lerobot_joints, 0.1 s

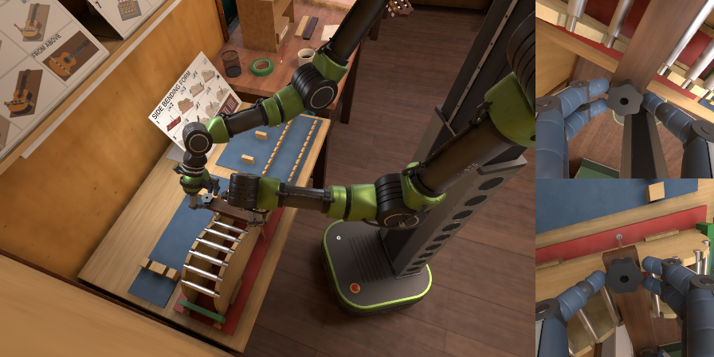R joints -12 30 61 24 -64 137, 670 -56 1020, -4 -5 -100, -64 -77 7, 37, tips 0 -28 145, 12 26 146, -12 26 147. L joints -16 13 87 36 -94 101, 521 35 1020, 0 6 -100, -17 -98 -6, 34, tips 0 27 144, 12 -25 146, -12 -24 146. Torso joints 841. Base. Camera 483 480 1846, -1 -56 -83, -98 17 -10
{"right_j1.pos": -12.4, "right_j2.pos": 30.1, "right_j3.pos": 61.5, "right_j4.pos": 23.9, "right_j5.pos": -63.5, "right_j6.pos": 136.9, "right_grip.pos": 29, "right_thumb_x.pos": 0.0, "right_thumb_y.pos": -27.7, "right_thumb_z.pos": 145.1, "right_index_x.pos": 11.5, "right_index_y.pos": 26.0, "right_index_z.pos": 146.4, "right_middle_x.pos": -11.5, "right_middle_y.pos": 26.0, "right_middle_z.pos": 146.6, "left_j1.pos": -16.2, "left_j2.pos": 13.3, "left_j3.pos": 86.7, "left_j4.pos": 36.4, "left_j5.pos": -94.3, "left_j6.pos": 101.3, "left_grip.pos": 27, "left_thumb_x.pos": 0.0, "left_thumb_y.pos": 26.5, "left_thumb_z.pos": 144.0, "left_index_x.pos": 11.5, "left_index_y.pos": -24.7, "left_index_z.pos": 146.5, "left_middle_x.pos": -11.5, "left_middle_y.pos": -24.4, "left_middle_z.pos": 146.2, "t1.pos": 840.8, "forward.pos": 0.0, "left.pos": 0.0, "turn_left.pos": 0.0}

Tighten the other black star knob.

{"right_j1.pos": -10.4, "right_j2.pos": 36.9, "right_j3.pos": 50.0, "right_j4.pos": 36.4, "right_j5.pos": -79.8, "right_j6.pos": 98.5, "right_grip.pos": 30, "right_thumb_x.pos": 0.0, "right_thumb_y.pos": -26.6, "right_thumb_z.pos": 145.1, "right_index_x.pos": 11.5, "right_index_y.pos": 25.5, "right_index_z.pos": 146.4, "right_middle_x.pos": -11.5, "right_middle_y.pos": 25.5, "right_middle_z.pos": 146.6, "left_j1.pos": -18.2, "left_j2.pos": 8.0, "left_j3.pos": 93.7, "left_j4.pos": 25.8, "left_j5.pos": -75.0, "left_j6.pos": 134.5, "left_grip.pos": 28, "left_thumb_x.pos": 0.0, "left_thumb_y.pos": 26.3, "left_thumb_z.pos": 144.9, "left_index_x.pos": 11.5, "left_index_y.pos": -24.2, "left_index_z.pos": 146.5, "left_middle_x.pos": -11.5, "left_middle_y.pos": -24.4, "left_middle_z.pos": 146.2, "t1.pos": 840.8, "forward.pos": 0.1, "left.pos": 0.0, "turn_left.pos": 0.0}
